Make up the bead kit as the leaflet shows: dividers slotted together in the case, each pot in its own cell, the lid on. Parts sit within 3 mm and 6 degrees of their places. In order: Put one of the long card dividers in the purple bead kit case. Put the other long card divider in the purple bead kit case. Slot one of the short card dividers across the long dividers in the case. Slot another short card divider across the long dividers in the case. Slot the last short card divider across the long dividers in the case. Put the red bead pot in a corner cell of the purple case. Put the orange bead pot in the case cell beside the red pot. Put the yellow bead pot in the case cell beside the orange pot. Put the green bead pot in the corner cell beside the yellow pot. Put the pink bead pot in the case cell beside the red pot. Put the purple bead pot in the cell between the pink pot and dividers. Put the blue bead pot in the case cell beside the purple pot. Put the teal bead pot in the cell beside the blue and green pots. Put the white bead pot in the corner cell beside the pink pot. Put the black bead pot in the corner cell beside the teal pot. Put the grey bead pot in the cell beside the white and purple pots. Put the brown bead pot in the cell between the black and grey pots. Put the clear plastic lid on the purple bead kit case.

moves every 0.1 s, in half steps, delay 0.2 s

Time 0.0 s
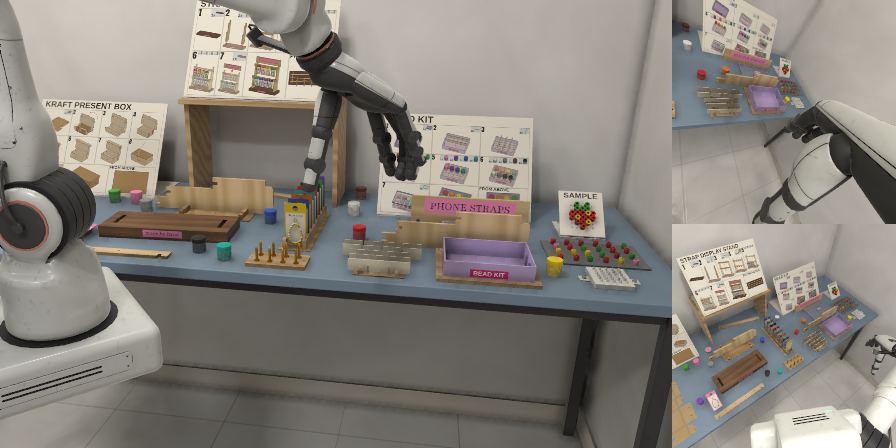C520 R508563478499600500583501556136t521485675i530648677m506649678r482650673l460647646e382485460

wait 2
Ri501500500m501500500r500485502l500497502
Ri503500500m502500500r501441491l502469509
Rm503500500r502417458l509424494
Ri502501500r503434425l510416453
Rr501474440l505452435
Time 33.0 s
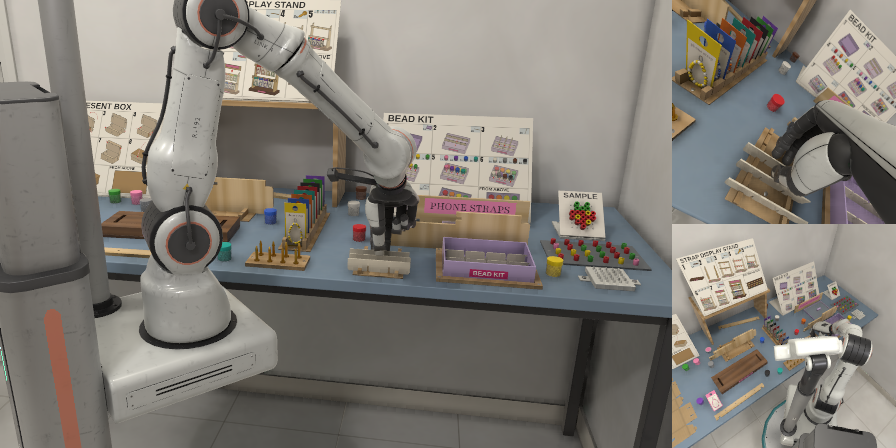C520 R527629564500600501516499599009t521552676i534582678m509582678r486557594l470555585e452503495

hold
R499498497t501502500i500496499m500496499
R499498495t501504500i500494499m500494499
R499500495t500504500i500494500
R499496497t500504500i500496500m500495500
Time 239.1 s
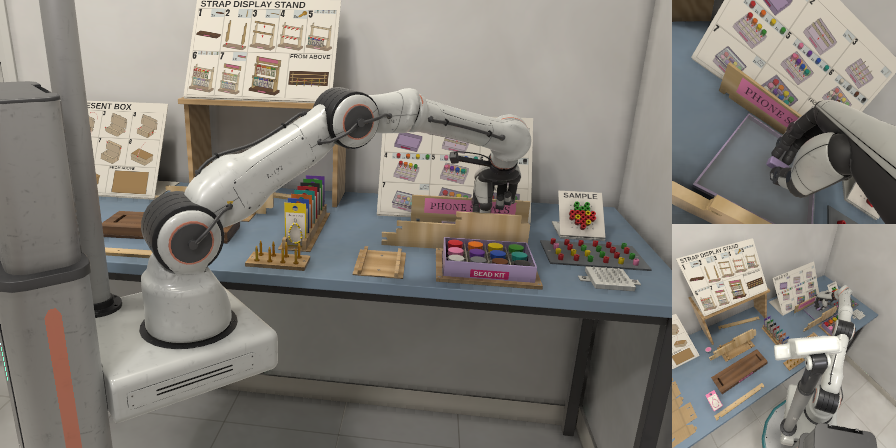C520 R596629607500600505516495599011t522550677i534581678m509582678r486557593l470556584e505548523

R499496497i499491497m499492497r500500496l501501496
R499492497r500500496
R498488499r500501496l500501497
R498484499t502516495i498492498r500501496l500501497
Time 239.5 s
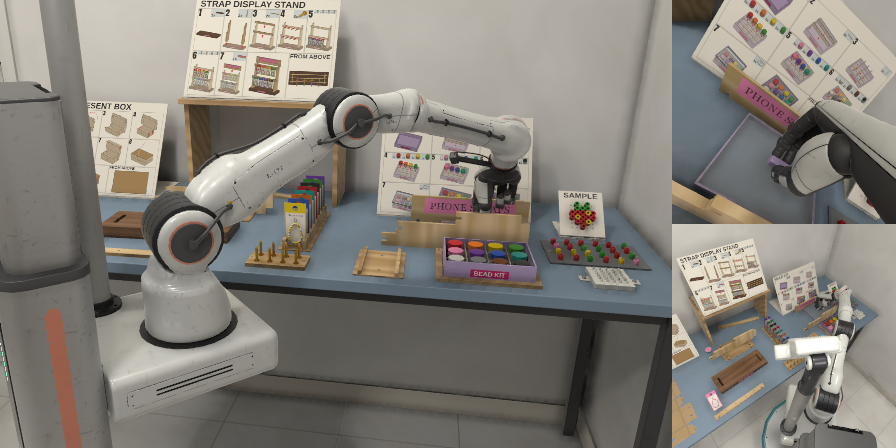C520 R596629607500600505516495599009t521551676i534581678m509582678r486557587l470557578e505547523

R498484499
R499484497r499501497l500501497
R498488499
R498492499r499502498
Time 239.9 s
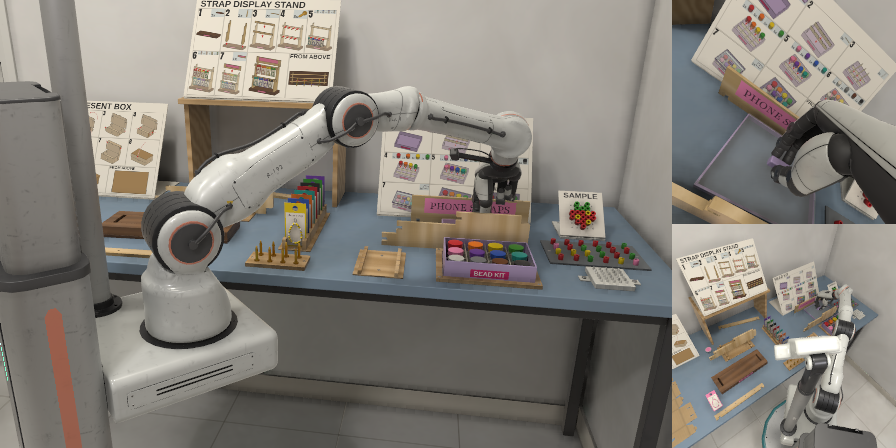C520 R596626607500600505516495599009t521551677i534581678m509582678r486558583l470558575e505547523

hold
hold
R498482499r500502498
R498466499
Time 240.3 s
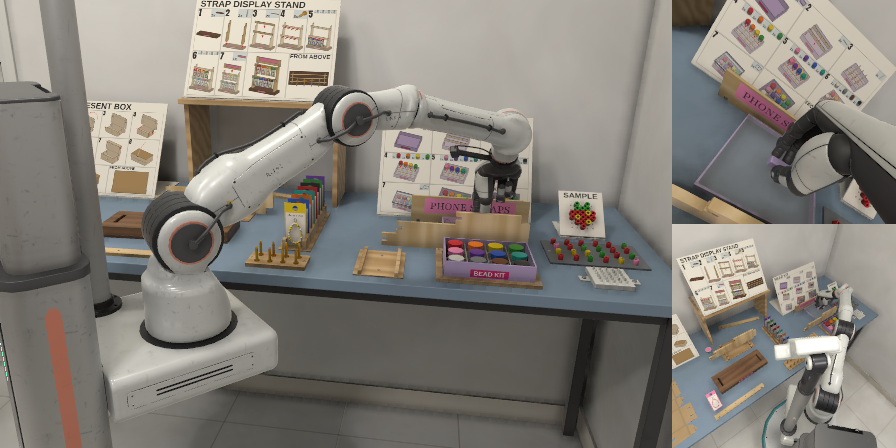C520 R596626607500600505516495599009t521551677i534581678m509582678r486559581l469559573e505547523

R497450498
R495444497
R495440497500502500500
R496440495
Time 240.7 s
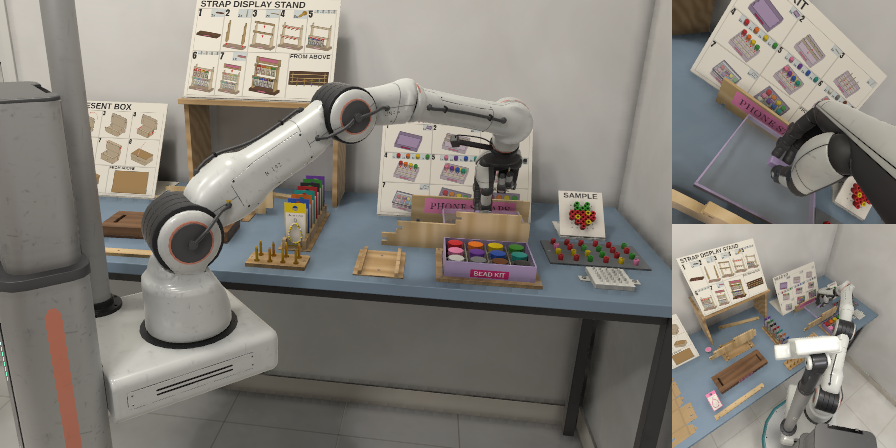C520 R596616607501600505516495599009t521551677i534581678m509582678r486561579l469559572e504544523

R496440491500502500500
R496442484
R490448466500502500500
R486454445
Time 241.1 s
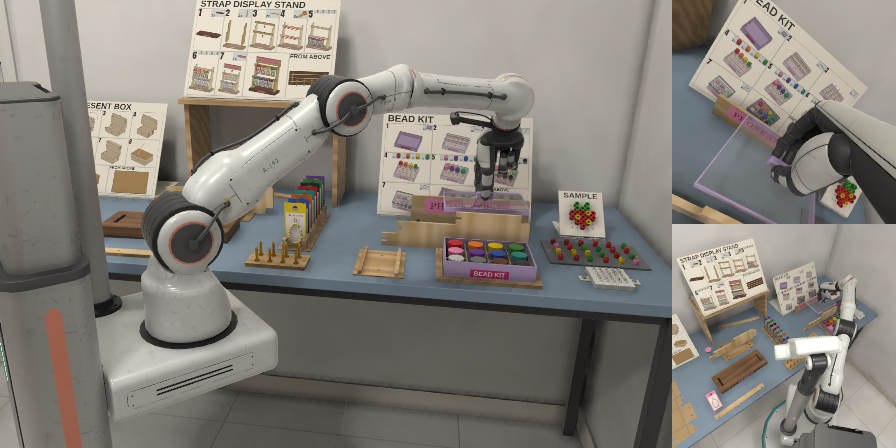C520 R595604605501600505518495598009t521551677i534581678m509582678r486561579l469559572e502541521

R484462425502502501500
R483472408
R480484400501500503500
R480494397
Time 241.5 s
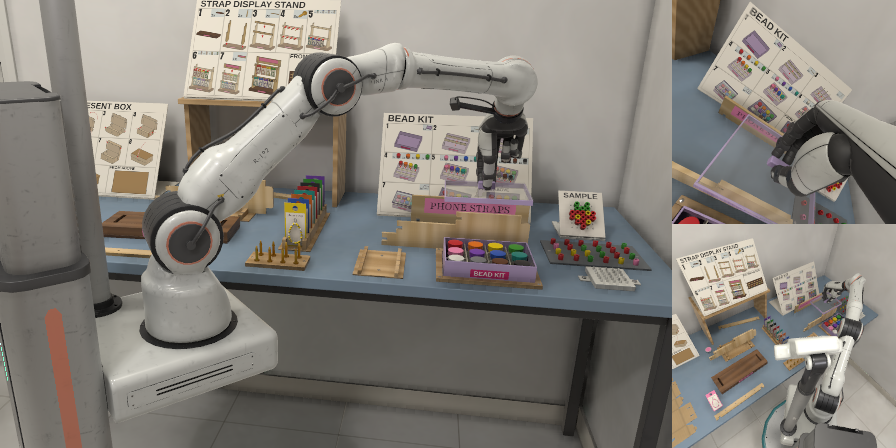C520 R592596590501600506519494598009t521551677i534581678m509582678r486561579l469559572e495528512

R479502399
R479510402
R483526408
R484544418500498504500
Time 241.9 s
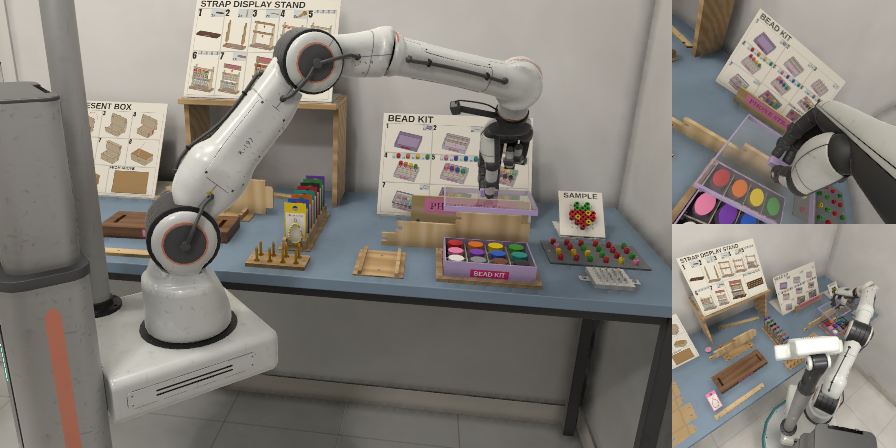C520 R588596569501600507519493598009t521551677i534581678m509582678r486561579l469559572e487519502

R487562439
R493570461499498502500
R495562481
R497542493
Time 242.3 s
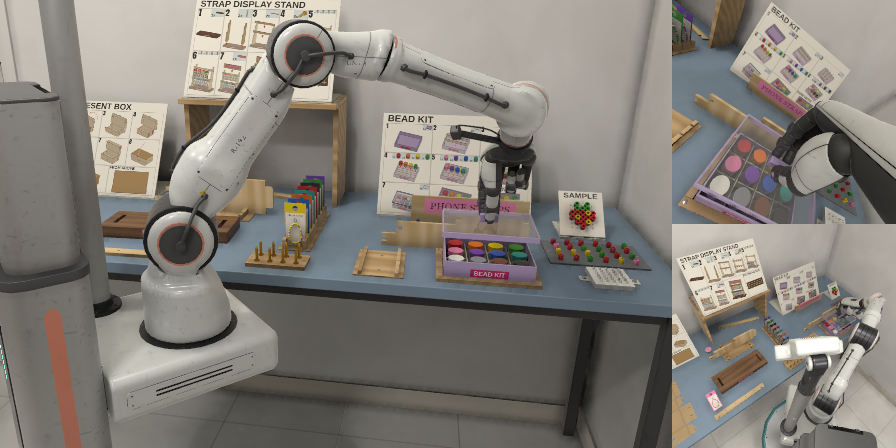C520 R585608555500600508518492598009t521551677i534581678m509582678r486561579l469559572e487518497

R498518499
R497504501
hold
Rt501516495i498491497
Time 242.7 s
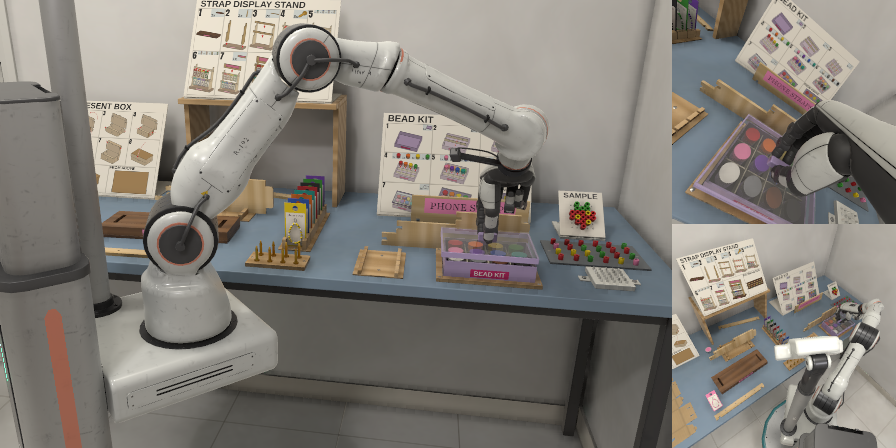C520 R585614554499600507518493598009t521551677i534581678m509582678r486561579l469559572e488519498

hold
R499498502
R501500505
R501502510498500499500
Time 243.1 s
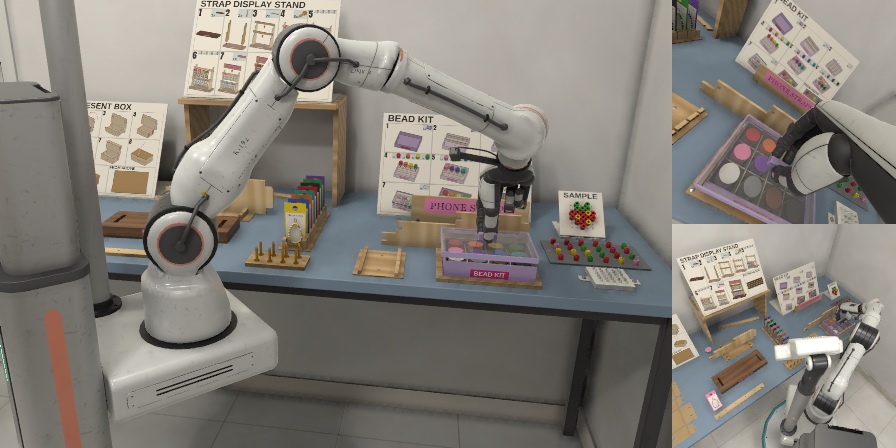C520 R585614554499600507518493598009t521551677i533581678m509582678r486561579l469559572e488519498

R501502510498500496500
R500502507
R499504502
R498508499
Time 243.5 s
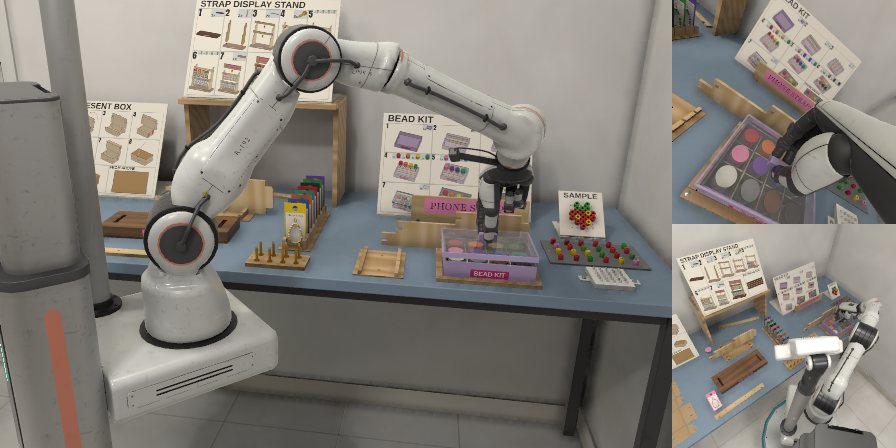C520 R586615556501600506518494598009t521551677i533581678m509582678r486561579l469559572e488520499

R498508499
R498508499
R498510499
R498510499
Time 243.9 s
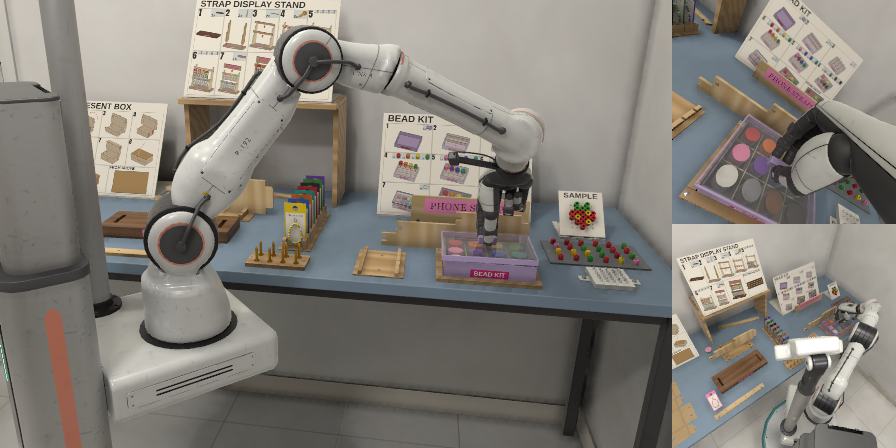C520 R586618557501600506518494598009t521551677i533581678m509582678r486561579l469559572e489520499

R498498499
hold
hold
hold
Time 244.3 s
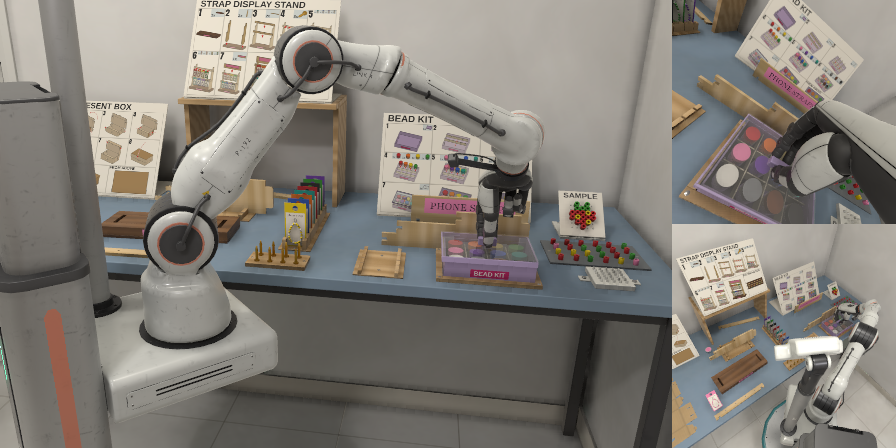C520 R586618557501600506518494598009t521551677i533581678m509582678r486561579l469559572e489520499

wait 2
R498492499
R498486499
R497482493
R494482490
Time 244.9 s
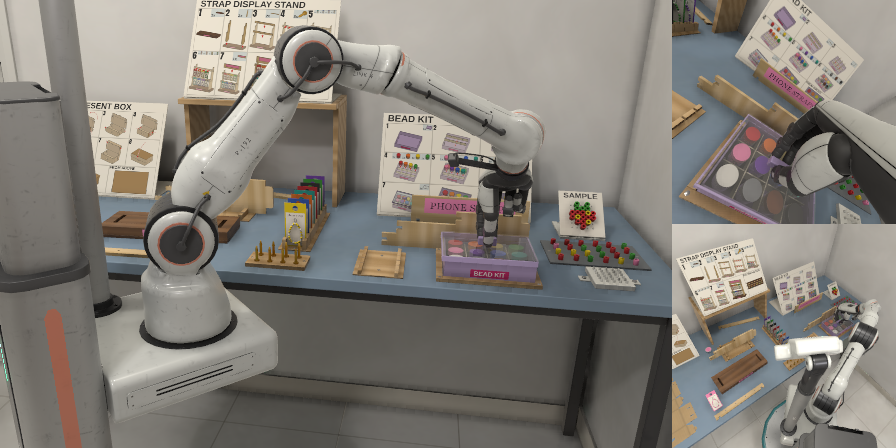C520 R586617557501600506518494598009t521551677i533581678m509582678r486561579l469559572e489520499

R494484490
R495488492
R498494496
R498496499
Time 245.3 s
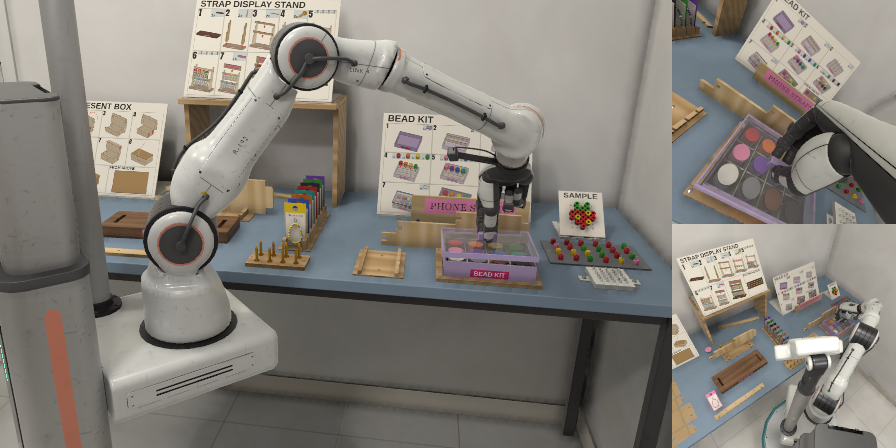C520 R585614555501600506518494598009t521551677i533581678m509582678r486561579l469559572e487519498

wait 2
R499498502
R501500503
R501502505
R500504507
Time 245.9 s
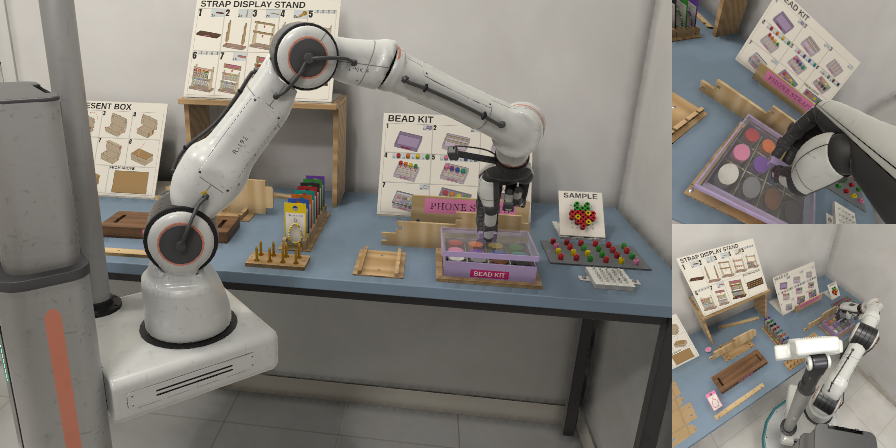C520 R585614555501600506518494598009t521551677i533581678m509582678r486561579l469559572e487519498

R500504507
R500504504t500515495
R499506502
R500510500
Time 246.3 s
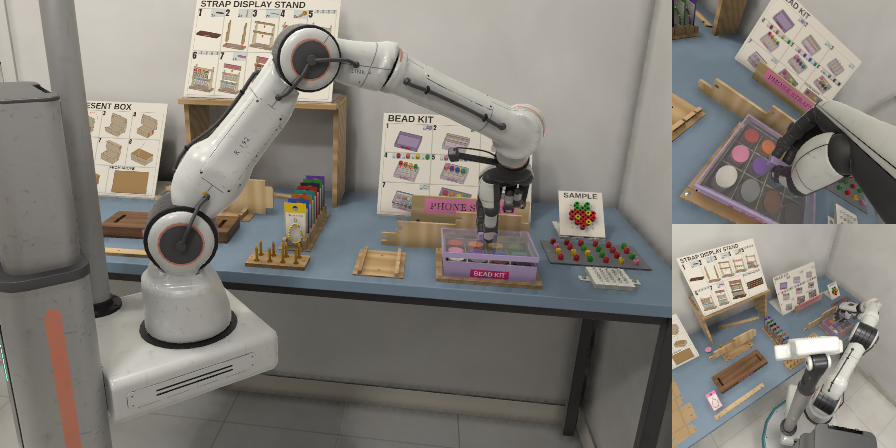C520 R586615556501600506518494598009t521551677i533581678m509582678r486561579l469559572e488520499

R500510500
R498508499
R498508499
R498510499
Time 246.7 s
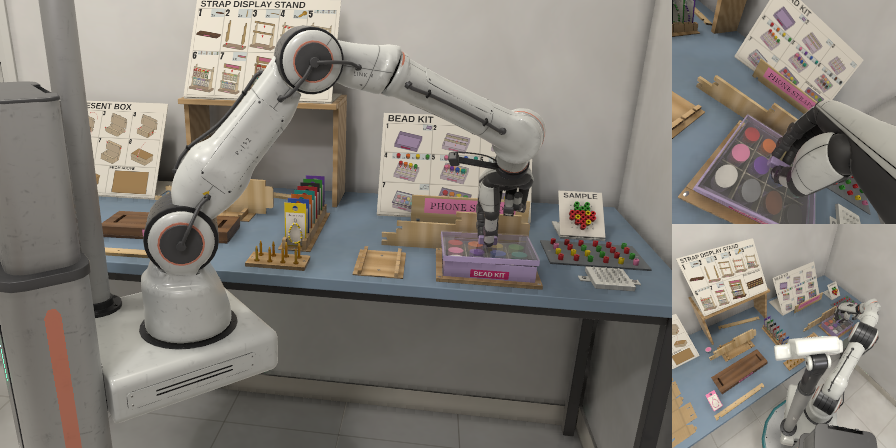C520 R586618557501600506518494598009t520551677i533580678m509582678r486561579l469559572e489520499

R498498499
hold
R498498499
hold
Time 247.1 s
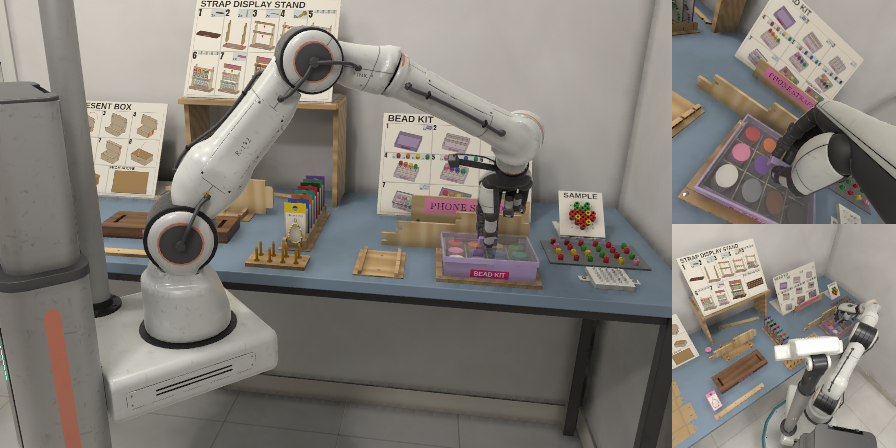C520 R586618557501600506518494598009t520551676i533580678m509582678r486561579l469559572e489520499

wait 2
R498492499
R497486498
R496482495
R494482490
R494484490
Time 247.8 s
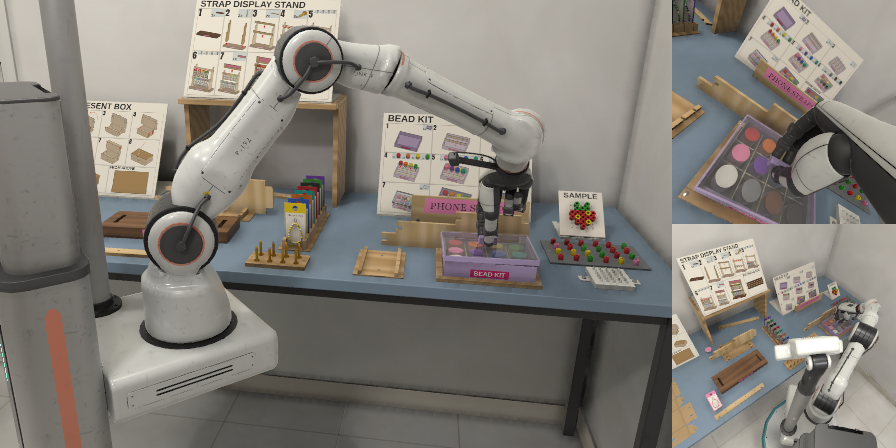C520 R586616557501600506518494598009t520551676i533580678m509582678r486561579l469559572e488520499

R495488492
R498494496
hold
Rt502515496i499492497
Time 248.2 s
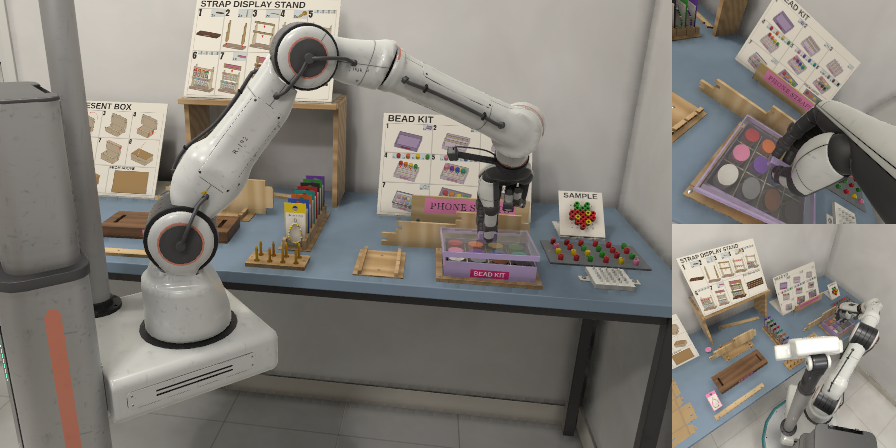C520 R585614555501600506518494598009t520551676i533580678m509582678r486561579l469559572e487519498

hold
hold
R499498502500502500500
R500500504
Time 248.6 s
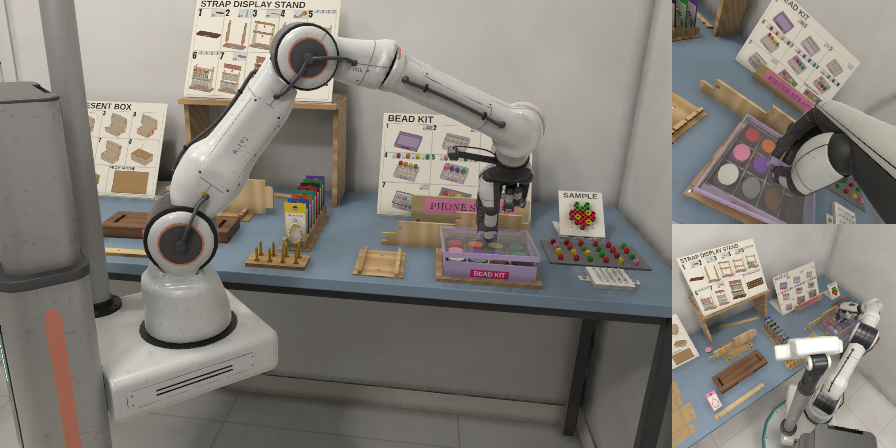C520 R585614555501600506518494598009t520550677i534580678m509581678r486561579l469559572e487519498

R500504507500502500500
R500504507500504500500
R500506504
R499506502
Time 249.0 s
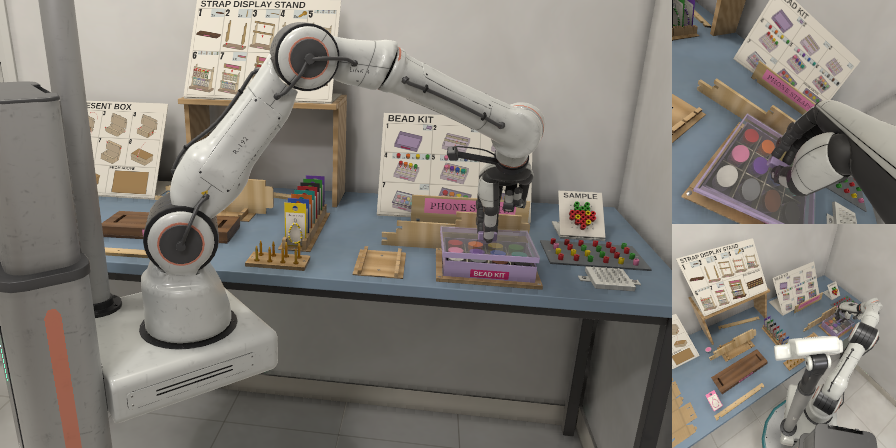C520 R585615556501600506520494598009t520550677i534580678m509581678r486561579l469559572e488519499

R499508502
R499508502
R498510499
R498510499
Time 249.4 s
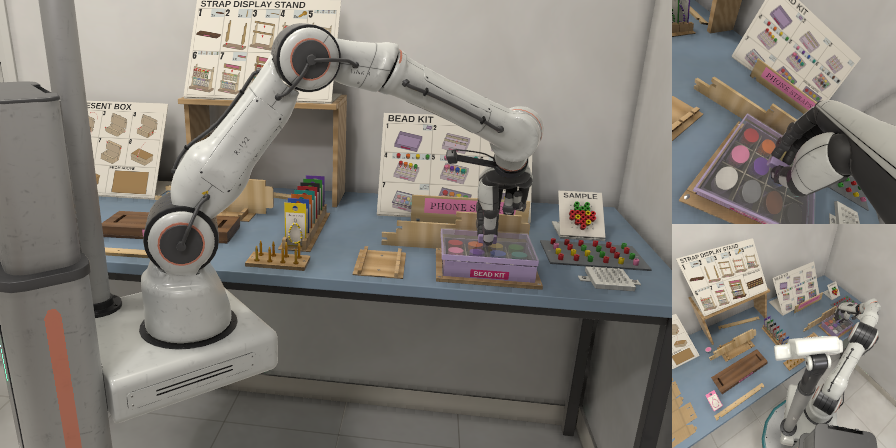C520 R586617557501600506521494598009t520550677i534580678m509581678r486561579l469559572e488520499

R498498499
hold
R498498499
hold
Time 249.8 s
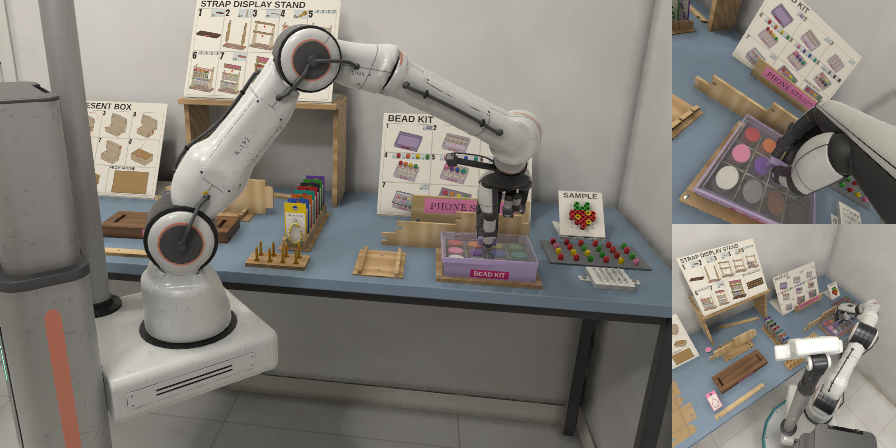C520 R586618557501600506520494598009t520550677i534580678m509581678r486561579l469559572e488520499

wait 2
Rt502516495
R498492499
R498488496
R497482493
R494482490
R493484491
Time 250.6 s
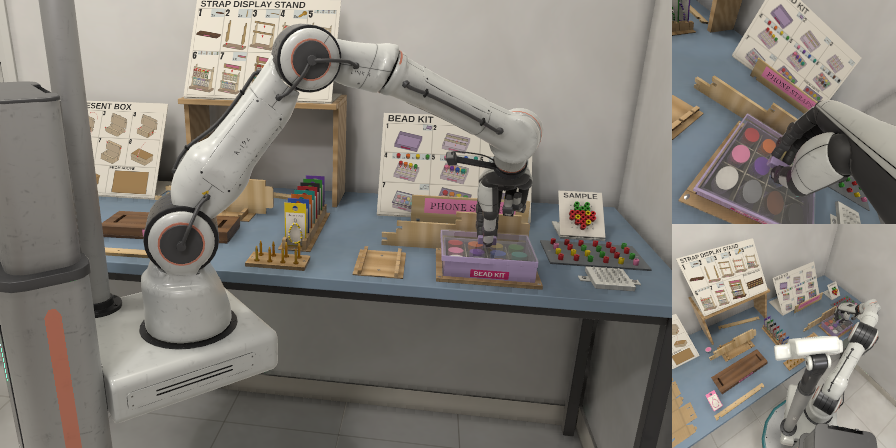C520 R586616556501600506520494598009t520550677i534580678m509581678r486561579l469559572e488519499

R495490492
hold
hold
hold
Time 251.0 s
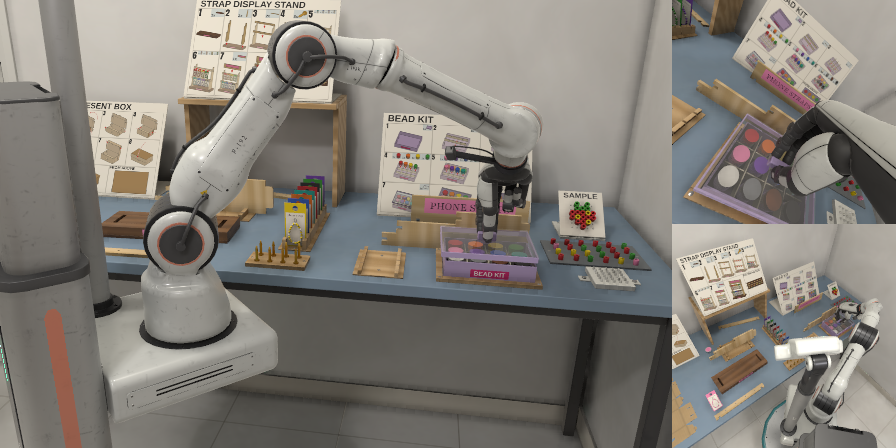C520 R585614555501600506520494598009t520550677i534580678m509581678r486561579l469559572e486518498

R499498502498502499500
R501500503
R501500505498500499500
R505502508497500498500
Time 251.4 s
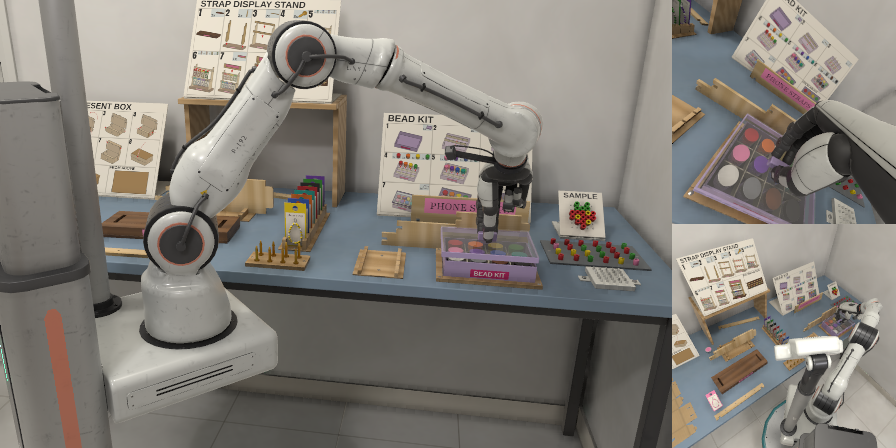C520 R585614555501600505521495598009t520550677i534580678m509581678r486561579l469559572e486518498

R504502509497502498500
R501504505
R500506500
R500510500
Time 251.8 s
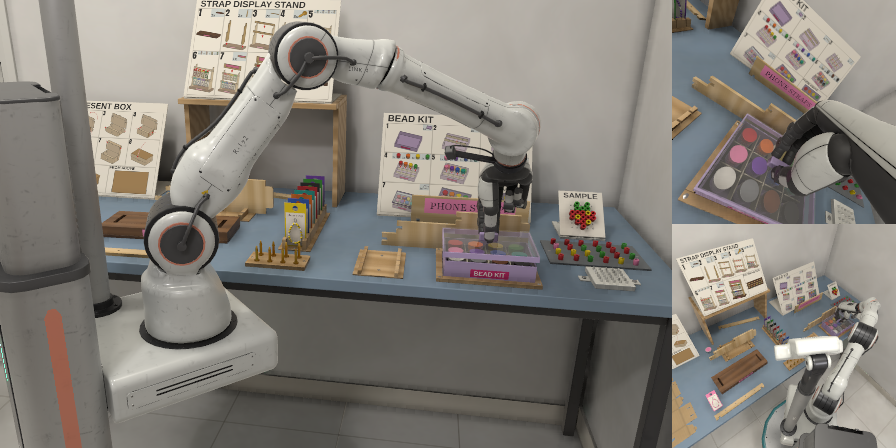C520 R586615557502600503522497598009t520550677i534580678m509581678r486561579l469559572e487519499

R500510500
R498508499
R498508499
R498508499
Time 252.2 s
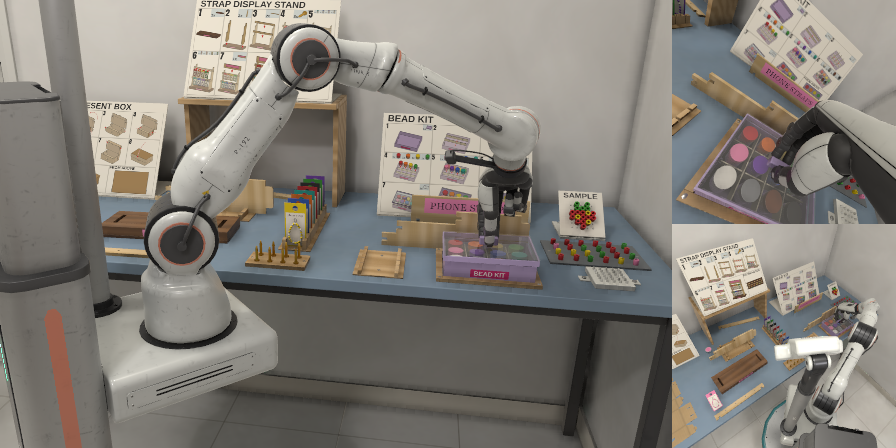C520 R586618557502600503522497598009t520550677i534580678m509581678r486561579l469559572e488519499

R498508499
R498508499t503516495
R498506499
R498502499
